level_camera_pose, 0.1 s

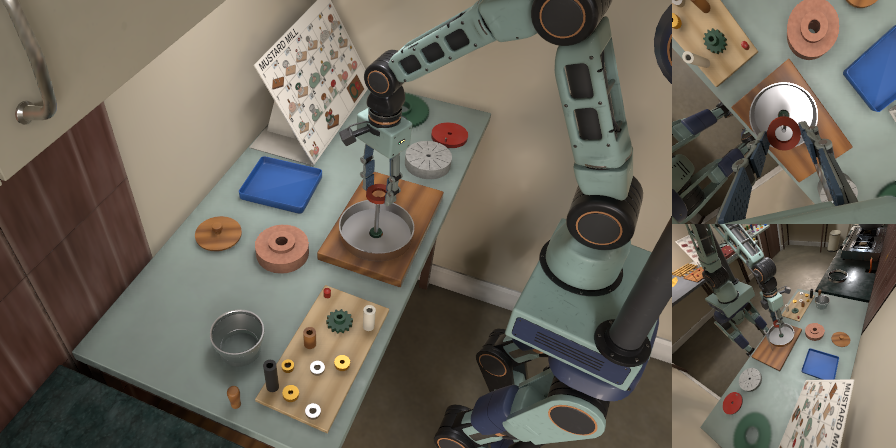R 94 901 987, 0 100 1, -68 0 73, 53. Base. Camera 1070, 0 72 70, 100 0 0
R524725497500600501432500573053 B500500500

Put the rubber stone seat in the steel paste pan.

R524729497500600501432499573052
